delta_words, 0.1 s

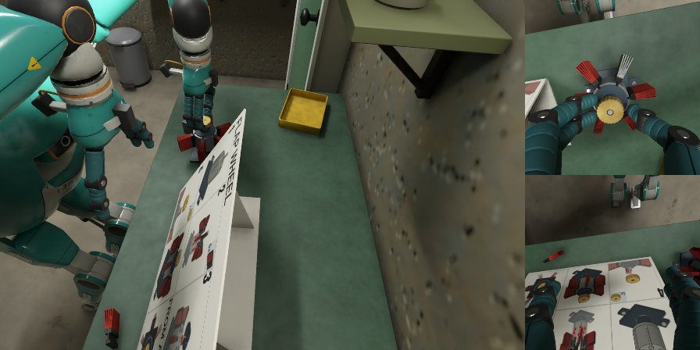R -196 372 306, 0 100 0, 13 0 99, 126, tips 0 -75 146, 12 74 147, -12 74 147. L -113 474 567, 1 100 0, 26 0 97, 36, tips 0 27 145, 12 -26 147, -12 -26 146. Base. Camera 591, 5 77 64, 100 -6 0

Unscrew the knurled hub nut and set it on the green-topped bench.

R right 0 L right 1 down 1 near 1 cw 26 close 1t500500500i500500500m500500500
